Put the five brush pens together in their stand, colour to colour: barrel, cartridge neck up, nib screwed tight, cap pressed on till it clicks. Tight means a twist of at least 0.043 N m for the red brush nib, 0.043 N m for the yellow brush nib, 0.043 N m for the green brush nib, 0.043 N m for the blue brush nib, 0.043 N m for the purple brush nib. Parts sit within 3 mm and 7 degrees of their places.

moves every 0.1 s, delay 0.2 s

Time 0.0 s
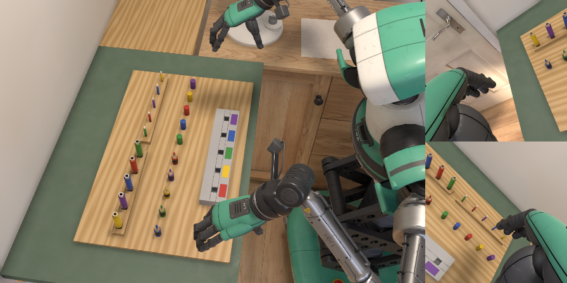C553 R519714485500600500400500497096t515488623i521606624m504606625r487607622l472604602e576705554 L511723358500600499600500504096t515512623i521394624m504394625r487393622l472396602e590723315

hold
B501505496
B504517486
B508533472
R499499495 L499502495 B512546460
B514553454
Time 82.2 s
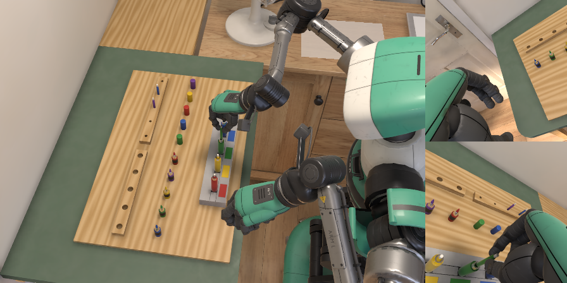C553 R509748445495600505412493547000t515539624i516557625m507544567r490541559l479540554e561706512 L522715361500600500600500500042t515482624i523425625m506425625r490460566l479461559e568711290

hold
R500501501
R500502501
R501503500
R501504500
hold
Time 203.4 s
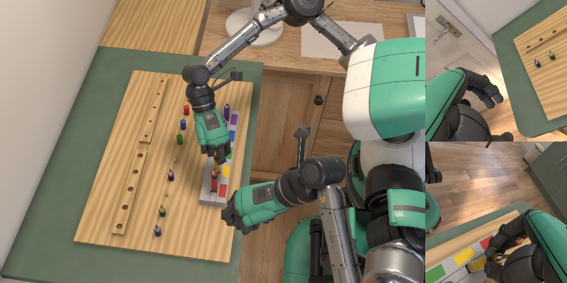C553 R507756430500600500540500408009t515535624i523553624m506564626r490543556l478542551e559692499 L522715361500600500600500500042t515482624i523425625m506425625r490460566l479461559e568711290

R500488500t500488501i501516502m500509500r500498506l501498505e503493498
R500478500m500505500r500499504l501499504e505489497
R500471499500499500500t500496500r500497504l501498504
R499475493500493500500r500498504l500500504
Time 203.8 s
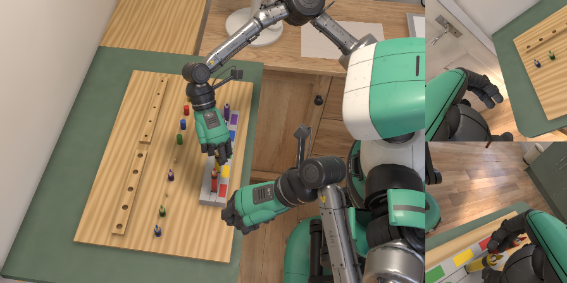C553 R507754430500600500540500408030t515525624i524567625m506572625r490542559l478540553e559691499 L522715361500600500600500500042t515482624i523425625m506425625r490460566l479461559e568711290

R498485485500484500500i500501500l500500504
R494494473500472500500
R492499466501464500500r500501501
R494505468501466500500r500501501
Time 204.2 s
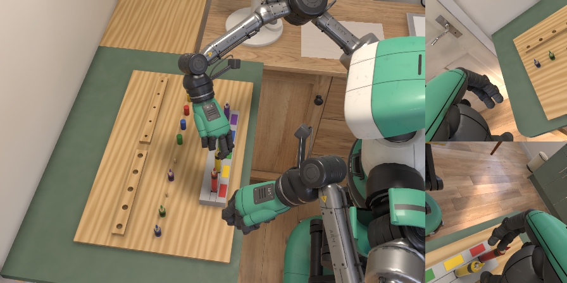C553 R506745428500600500549500413037t515521624i524572626m506574625r490539564l479539558e558688494 L522715361500600500600500500042t515482624i523425625m506425625r490460566l479461559e568711290

R497510477500475500500
R498519489500487500500
R499527497
R500526501
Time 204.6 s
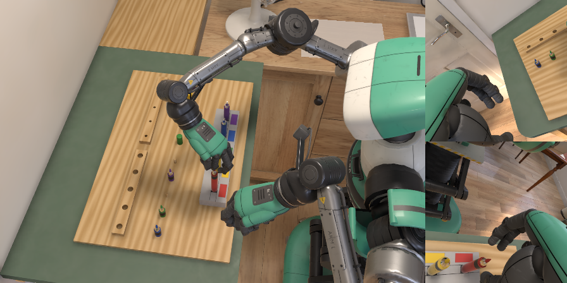C553 R504746416500600501582501443037t515521624i524573626m506574625r490540566l479539559e548695475 L522716361500600500600500500042t515482624i523425625m506425625r490460566l479461559e568711290

R500518501
R500508500
hold
hold
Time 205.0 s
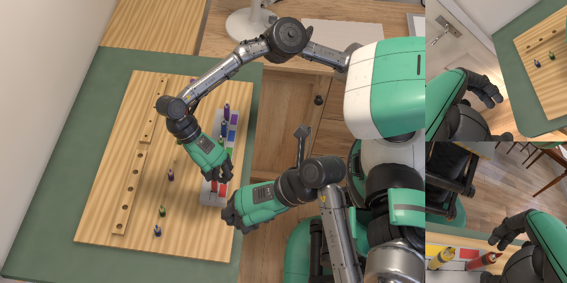C553 R503756415500600501584501446037t515521624i524573626m506574625r490540566l479539559e546700474 L522715361500600500600500500042t515482624i523425625m506425625r490460566l479461559e568711290

hold
R501499500500498500500t500504501i500494500m500495500
R502499500500496500500
R502499500t500505500i500494500m500495500
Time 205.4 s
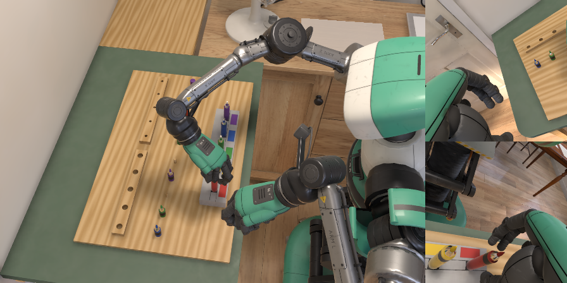C553 R503756415500600501584501446037t515521624i524573626m506573625r490540566l479539559e546700474 L522715361500600500600500500042t515482624i523425625m506425625r490460566l479461559e568711290

Rt500506500i500493500m500495500
Rt500506500i500493500m500495500
Rt500505500i500493500m500495500
Rt500505500i500493500m500495500
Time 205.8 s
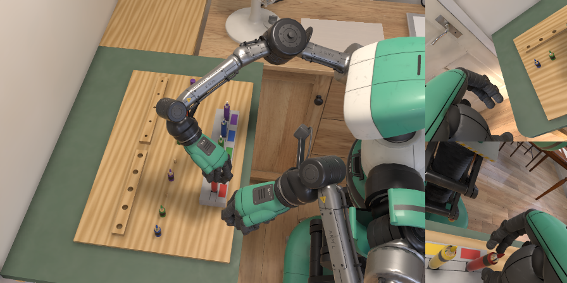C553 R504756415500600501586501449023t515527625i524564626m506567625r490540566l479539559e546700473 L522715361500600500600500500042t515482624i523425625m506425625r490460566l479461559e568711290

Rt500506500i500493500m500495500
Rt500506500i499493500m500495500
Rt500501499i499498499m500495499
Rt501504499i499496499m500499500
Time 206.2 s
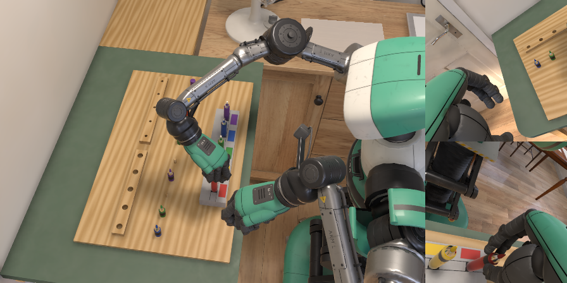C553 R504756415500600501586501449011t515533625i525557626m506561626r490540566l479539559e546700473 L522715361500600500600500500042t515482624i523425625m506425625r490460566l479461559e568711290

R501500500500502500500t502512496i499493497m500497498r500500499l500500499
R501500500500512500500t502520494i498490497m500494497r500500497l501500497e505492510
R500500500500522500500t503523491i497488495m500491495
R500500501500518500500t503521492r500500497
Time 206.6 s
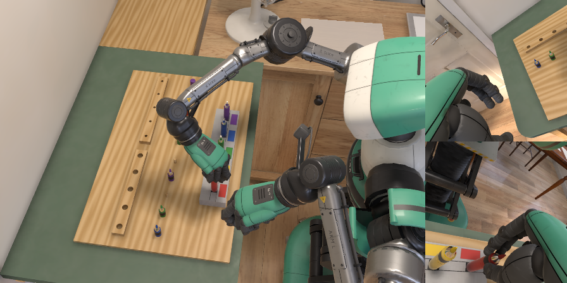C553 R504756415500600501585501447008t515534625i524555626m506559625r490540565l478539559e546700474 L522715361500600500600500500042t515482624i523425625m506425625r490460566l479461559e568711290

R500499501499508500500m499490495r500500497l501500498
Rt505520493m499489495l500500498
Rr500500497l500500498
R500499499500503500500r500500497l500500498
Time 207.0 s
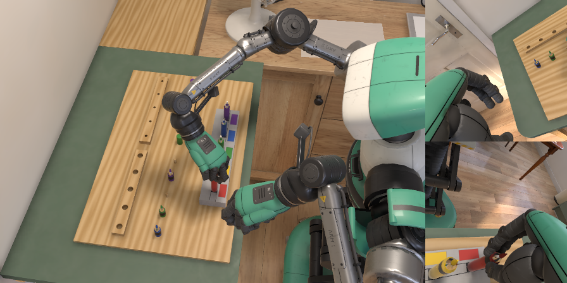C553 R504756415500600501572500431006t513536624i524554626m506560625r490540561l479539556e548697479 L522715361500600500600500500042t515482624i523425625m506425625r490460566l479461559e568711290

R501499500500517500500
R501500500500533501500t506521492r500501498l500501498
R502500500500541501500
R502500500500540500500i498493498m499488495r499501498l500501498
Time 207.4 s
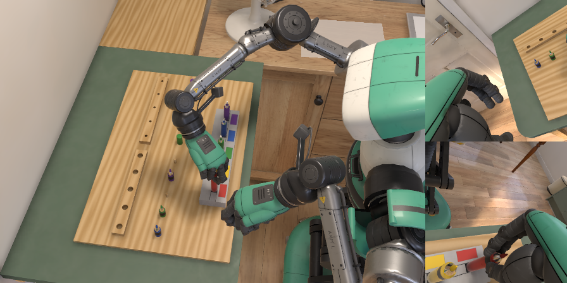C553 R504756415500600501561501421006t512536624i524553625m506560625r491540559l479540553e549696481 L522715361500600500600500500042t515482624i523425625m506425625r490460566l479461559e568711290

R501499500499526500500
R500499500499511500500
Rt509521493i499496498m499486494r500502499l500501499
hold
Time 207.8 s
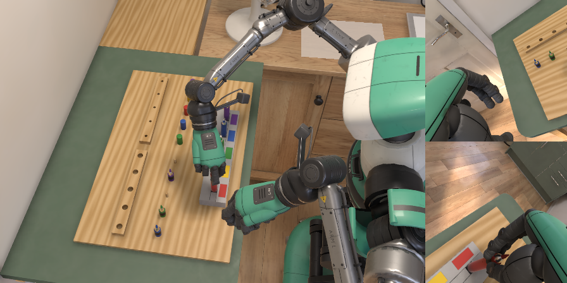C553 R505756415500600500520501402005t511536624i523550625m506561626r490541557l478541551e556689491 L522715361500600500600500500042t515482624i523425625m506425625r490460566l479461559e568711290

R500500500500502500500
R501500499500512500500
R501500499500521500500
R501500500500517500500
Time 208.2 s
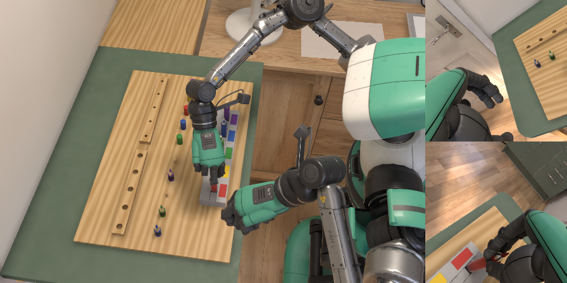C553 R504756415500600500517500401004t512537624i524551625m505561626r490543556l478542551e557688492 L522715361500600500600500500042t515482624i523425625m506425625r490460566l479461559e568711290

hold
Rt510518493m500485492
hold
Rt508514495i499497499m500488495
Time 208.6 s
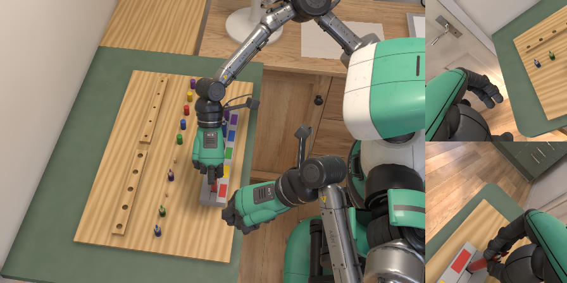C553 R505757415500600500499500400003t511538624i523550624m505562626r490543556l478542551e560684493 L522715361500600500600500500042t515482624i523425625m506425625r490460566l479461559e568711290

R500499499501498500500t503505499i500499500m500496499
R500499499501497500500t500499500i500501500m500501500
Rt500499500i500502500m500501500
R500500500500499500500t501499500i500503500m500502500
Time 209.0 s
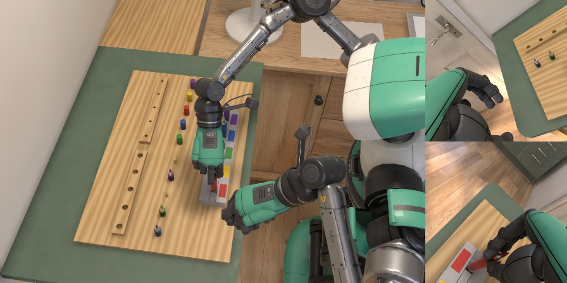C553 R505756415500600501501501400004t511537624i524550625m505562626r490543556l478542551e560685493 L522715361500600500600500500042t515482624i523425625m506425625r490460566l479461559e568711290

Rt501498500i500504500m500502500
R500499501t501495500i501509501m500505500r500499501l500499501
R500494500t502489500i500518500m501510499r500497503
R500488500t503485500i500522500m501514499r500498506l501498505
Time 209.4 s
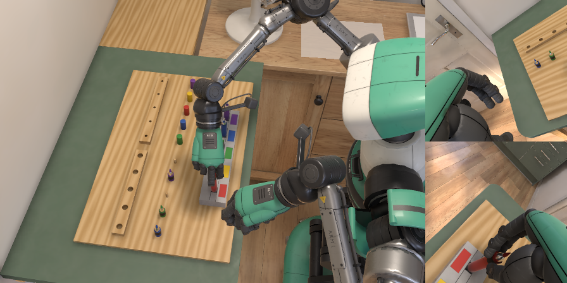C553 R505756415500600501502501400010t511535624i523553624m505565626r490543556l478542551e560685492 L522715361500600500600500500042t515482624i523425625m506425625r490460566l479461559e568711290

R501478500i500515500m501508499r500499504l501499504e506490498
R501471501500499500500t502493500m501502500r500500503e508488498
R504472504500493500500i500501501m501497500r500500502l501498503
R507481510500485500500
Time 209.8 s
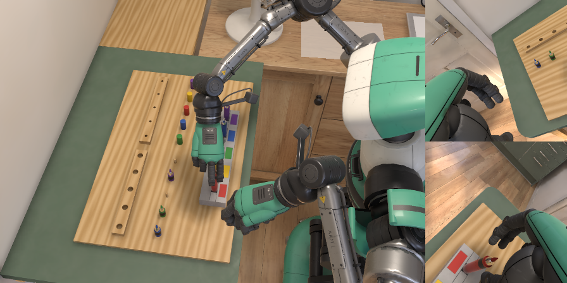C553 R505750415500600501502501400041t514520624i524574625m506577625r490540561l479540555e561683492 L522715361500600500600500500042t515482624i523425625m506425625r490460566l479461559e568711290

R511489520500472500500r500500502l500499503
R516494528500461500500r500500502
R520497533500453500500r500500502
R521499535501450500500r500500502l500501501
